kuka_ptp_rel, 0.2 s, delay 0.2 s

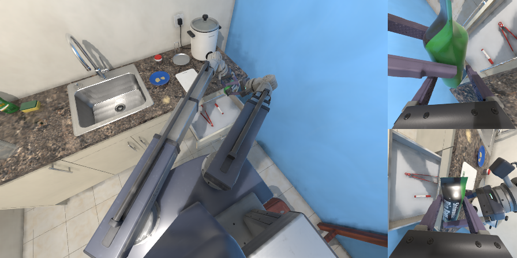R joints 62 18 18 47 -82 15, 423 -503 447, 70 22 -68, 68 8 73, 49. L joints -52 174 188 33 -76 9, 457 -555 414, -27 -52 -81, 54 62 -57, 68. Torso joints 741. Camera 16 -33 1050, 40 -22 -89, -48 -88 0

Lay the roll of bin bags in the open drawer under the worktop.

R: GRIP(39.9)
L: PTP_REL {A1 -0.02, A2 0.0, A3 0.0, A4 -0.01, A5 -0.08, A6 0.17}
L: GRIP(42.5)
